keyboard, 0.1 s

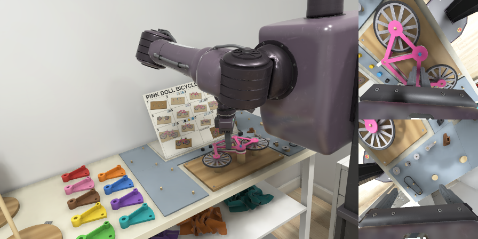R 404 446 1029, 0 100 0, 3 0 100, 110. L 128 490 900, 0 100 0, -27 0 -96, 9. Base. Camera 1376, -5 37 93, 99 13 0

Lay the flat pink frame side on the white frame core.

L> f2 x9
